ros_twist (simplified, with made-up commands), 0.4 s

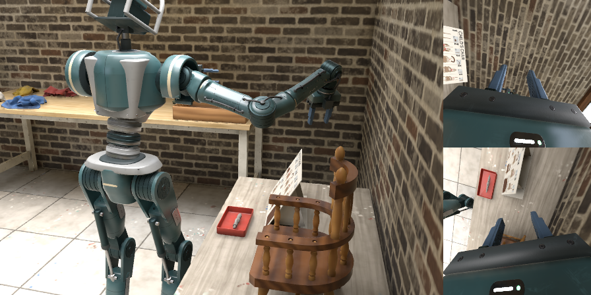R 300 -660 552, 27 19 -94, 62 -78 1, 56. L 662 -70 626, 29 -96 0, 0 0 100, 44. Base. Camera -1262 -954 965, 87 38 -32, 41 -91 0

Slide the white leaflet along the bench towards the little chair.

right_twist: {linear: {x: 0.000, y: 0.000, z: 0.000}, angular: {x: 0.00, y: 0.00, z: 0.00}}
right_gripper: {position: 0.056}
left_twist: {linear: {x: 0.000, y: 0.000, z: 0.000}, angular: {x: 0.00, y: 0.00, z: 0.00}}
left_gripper: {position: 0.044}
cmd_vel: {linear: {x: 0.105, y: -0.008}, angular: {z: 0.118}}
